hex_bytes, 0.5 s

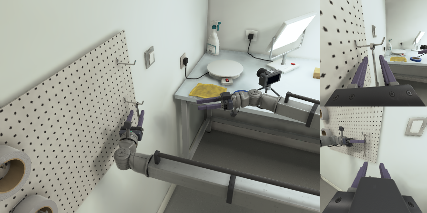R 129 668 926, -100 7 -1, -1 0 100, 36. L -144 632 844, 13 -8 99, 99 0 -13, 35. Camera 1765, -4 58 81, 100 7 0

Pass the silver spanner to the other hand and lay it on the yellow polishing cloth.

8008008008008008008CD7FE7F986F7FB810815C14
